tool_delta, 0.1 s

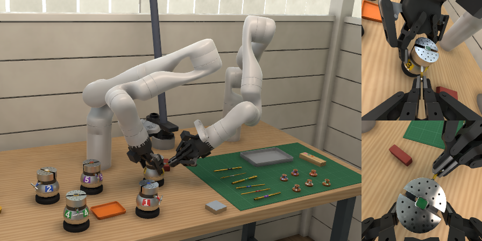R -60 682 1497, 33 87 37, 74 1 -67, 70. L 22 664 1525, -77 64 6, -28 -42 86, 4. Camera 747, 2 32 95, 100 -6 0

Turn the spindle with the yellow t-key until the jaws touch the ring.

R500500501500500500494 L500502501512500512496
